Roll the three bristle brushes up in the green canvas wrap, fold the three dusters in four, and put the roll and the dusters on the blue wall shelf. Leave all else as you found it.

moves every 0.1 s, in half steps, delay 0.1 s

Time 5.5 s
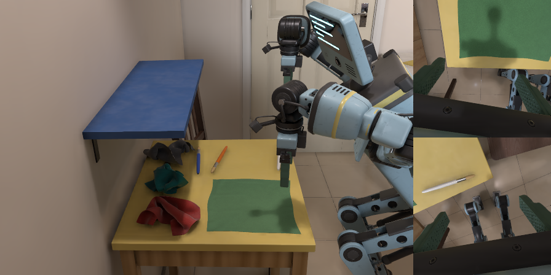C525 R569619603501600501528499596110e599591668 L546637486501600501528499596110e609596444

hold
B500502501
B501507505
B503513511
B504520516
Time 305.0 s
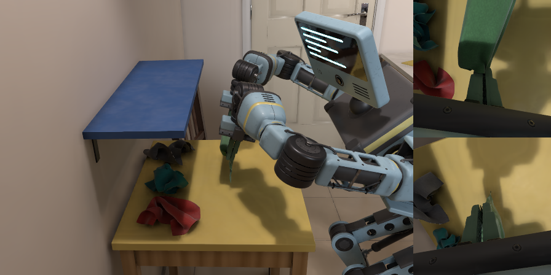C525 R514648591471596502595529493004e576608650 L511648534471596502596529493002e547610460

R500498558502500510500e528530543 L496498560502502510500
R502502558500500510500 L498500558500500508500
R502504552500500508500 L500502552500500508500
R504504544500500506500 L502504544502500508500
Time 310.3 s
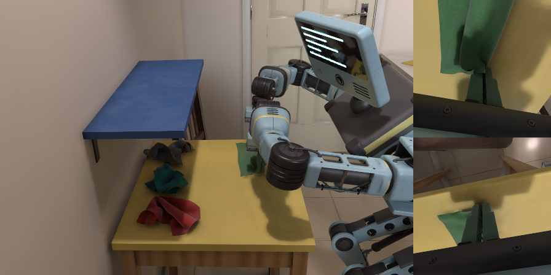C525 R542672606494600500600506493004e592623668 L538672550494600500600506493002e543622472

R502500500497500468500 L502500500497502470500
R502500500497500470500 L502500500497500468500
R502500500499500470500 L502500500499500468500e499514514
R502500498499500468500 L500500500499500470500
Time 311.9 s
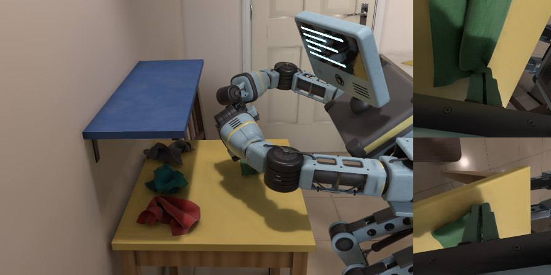C525 R543671606550587497586450494004e576622655 L539671549550587496587450493002e542629481

R496498500500502504506 L494498500500500504508
R496498500500500504500 L494498500500500504500
R494498500500500504503 L494498500500500504504
R494498500500500504500 L494498500500500504500
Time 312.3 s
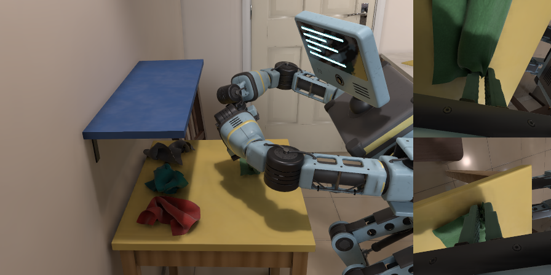C525 R542671606548588497588452493011e576622655 L538671550548588496588452493013e542628481

R494498502500500504500 L494498500500500504500
hold
R500500500500500502500
hold
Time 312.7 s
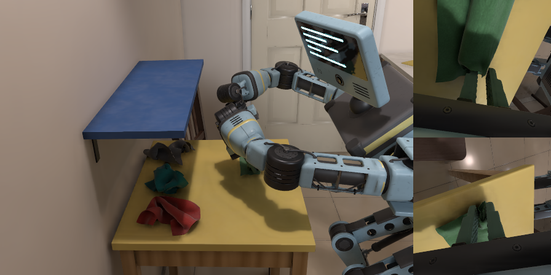C525 R541671606546589497589454493014e577621655 L537670550546589496589454493014e543628481

hold
R498498500500500502503 L498500500500500504503
R494496500500500506507 L496498500502500508507
R492496500500500510500 L494496500502500510500
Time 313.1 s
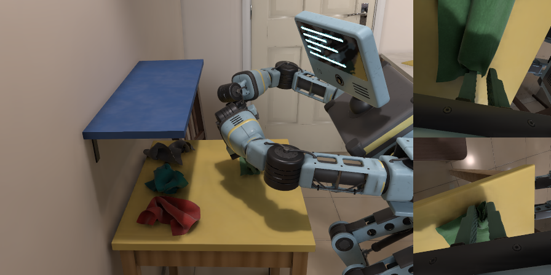C525 R541670606543590497590456493021e577621656 L536670550543590497590457493021e543627480

R490494500501500514507 L492494500500500512507
R488494500501500516500 L488494502501500516500
R488494500501500518506 L486494503501500518506
R486494501501500518500 L486494501501500518500
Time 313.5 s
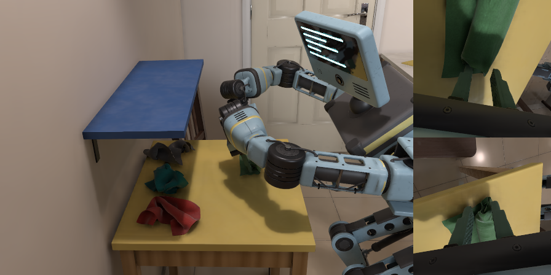C525 R539669606535594497594465493034e578620657 L534669550534594498594465493034e543625479

R484496503501500518506 L486496501503500518506
R484498503503500518500 L484496501503500518500
R484498501503500518507 L482498501501500518507
R482498501501500518500 L482498503501500520500e504480492
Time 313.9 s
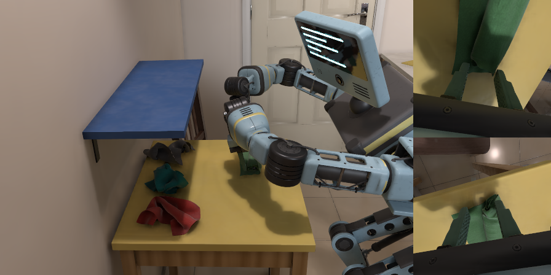C525 R535669606520598499598480493047e581619659 L531668550520598499598480492047e543622477

R482498503501500520506 L482498501501500520507
R482498503501500520500e510490506 L480498501501500518500
R480498501501500518504 L480500501503500518503
R480500501501502518500 L480500503503500518500
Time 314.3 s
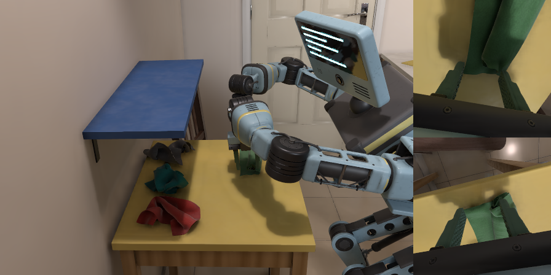C525 R531668607506600499600494493057e583618660 L527668550506600500600494492057e543619476

R482502501501502518500 L482500501501500518500
R484502503503500516500 L484500501501500516500
R486500501503500514503 L486502501501500514503
R490500500500500510500 L490502500500500510500
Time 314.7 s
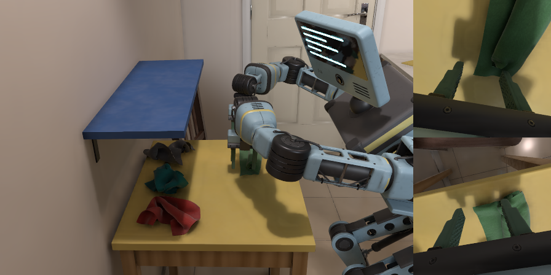C525 R527669607494600501600506492060e584618661 L523669551494600501600506492060e544617475

R494500500500500506500 L494500500500500506500
hold
R498502500
hold
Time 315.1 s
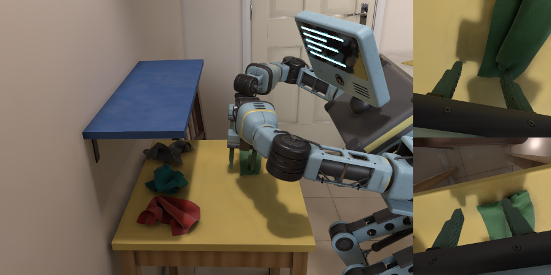C525 R526669607492600501599509492060e585618662 L522669551491600501599509492060e544617475

hold
R502492500 L500494502
R502486500 L500488500
R502478500 L502480500
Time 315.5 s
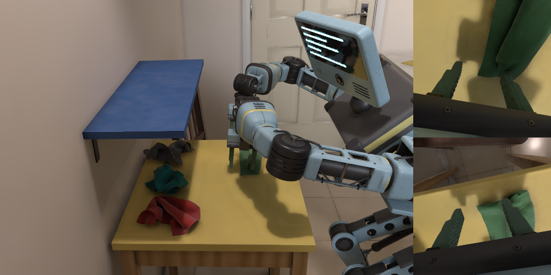C525 R527667607492600501599508492060e585618662 L522667551491600501599509492060e544617475

R504474500 L506474500
R510474500 L510474500
R514474499 L514474499
R518476499 L516476499
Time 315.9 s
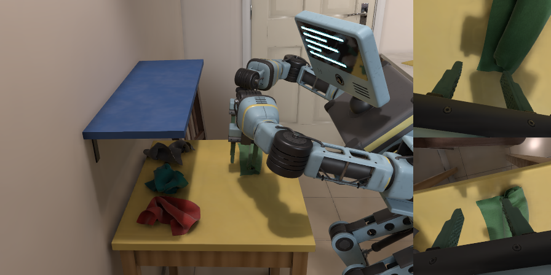C525 R528662607492600501599508492060e586616662 L524662551491600501599509492060e545614475

R520478497 L520478499e506480496
R518484499 L518484499
R512488500 L514490499
R506496500 L506496498
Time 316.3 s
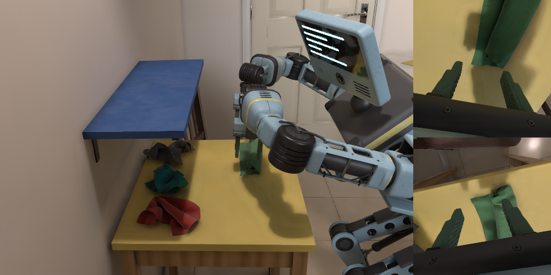C525 R532658607492600501599509492060e587614663 L528658550491600501599509492060e545611474

hold
hold
hold
R504500492500500504500 L497494486502494502500
R505498482500500506500 L493488470502486504496
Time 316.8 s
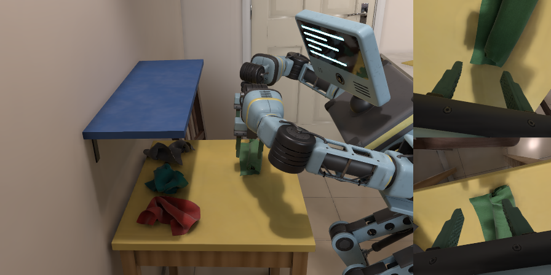C525 R532658607492600501599508492060e588614663 L528658550491600501599509492060e545611474

R509496472500500508500 L486478453504478504500
R511498464500500510500 L482474441504472504495
R512498459500500512500 L479472429504468506500e513482433
R512498457500500512503 L477472423506464508497
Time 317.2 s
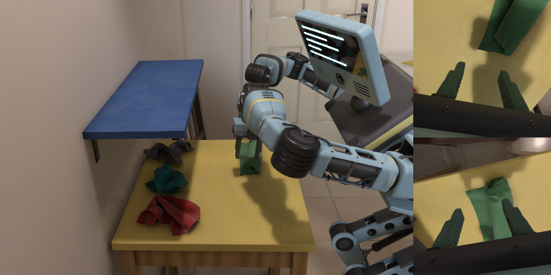C525 R534658600485599501599515492060e586613662 L525653539488599502599512510053e547608461

R510498462500500512500 L477476421506462506500
R507498466500500512500 L475480425506464506500
R507502470500500510500e488502492 L475488427506464506500
R507502472500500510500 L473492429508464506496
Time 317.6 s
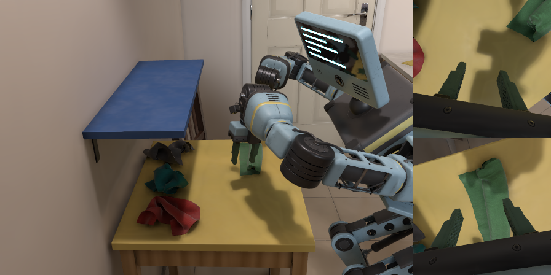C525 R536657592476597502597524492063e584613659 L519649523482598502591516537050e551607446

R507504474500500508500 L473494431508464506500
R507508474500498506500 L473496433508464506500e522504447
R505510476500500508500 L471494433510464508500e526500447
R507510480500500508500 L471494435510464508496
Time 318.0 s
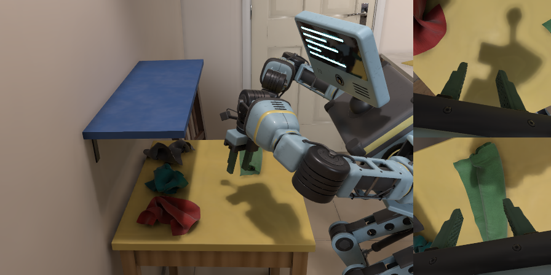C525 R538658586470595502595530493063e581612657 L514647508477597503577516562046e556608434

R505510482500500508500 L471496437510464508500
R503512486500500506500 L472498441508464506500
R500512490500500506500 L472498443510464506500
R500514494500500506500 L472498445510464506497
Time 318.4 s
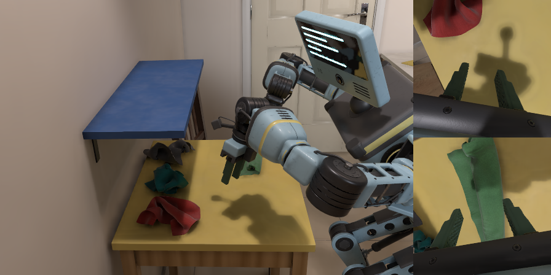C525 R539660583465594503593535493063e580613656 L508647496472596503560515579042e559610428

R500516496500500506500 L472500447510464506500
R498516498 L470502451512464506500
R498518500500500504500 L470506455514464505500e517504477
R500520500 L470508457512466506497e515506479
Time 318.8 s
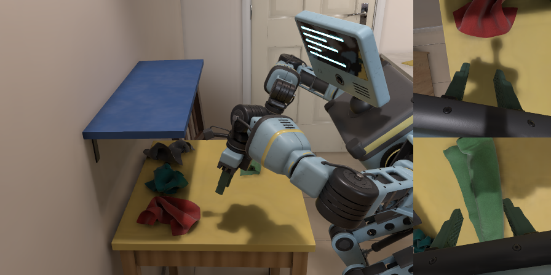C525 R538664582461592503592539493063e579615655 L501647484467594503533508594039e564613420

R500520502500500502500 L475508465510470506500e509508486
R498516500500500502500 L479508471510474504500
R498514500 L485506479508480504500
R500508500 L489504486504488502500
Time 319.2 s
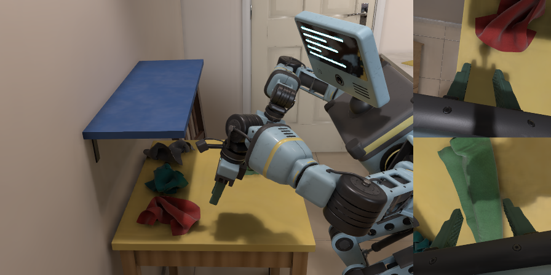C525 R538668582460591503591541493063e578616656 L496648477463593503511501599036e565614417

R500504500 L494502494502494500500
hold
hold
hold
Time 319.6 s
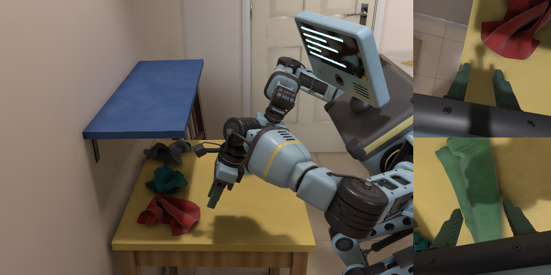C525 R538669582460591503591540493063e578617656 L495649475463593503507500600036e565615417

R500500500500500500497
R500502500
R500504500500500500497
hold
R502502500500500500497
